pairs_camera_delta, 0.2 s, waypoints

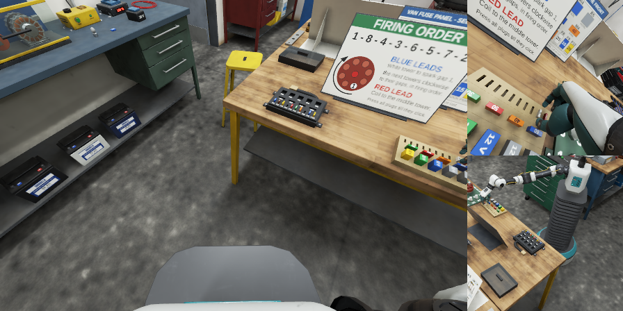R 753 0 589, 0 59 81, 58 -66 48, 15, tips 15 26 125, 15 68 126, 7 44 74, -10 40 66, -22 39 59. Base. Camera 531, 0 -59 -81

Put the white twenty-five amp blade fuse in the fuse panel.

position x=+1 y=+7 z=+10 rotation rx=+0.0 ry=+0.1 rz=+0.0 thumb thumb_x=+0 thumb_y=+0 thumb_z=+0 index index_x=+0 index_y=+0 index_z=+0 middle middle_x=+0 middle_y=+0 middle_z=+0 ring ring_x=+0 ring_y=+0 ring_z=+0 little little_x=+0 little_y=+0 little_z=+0
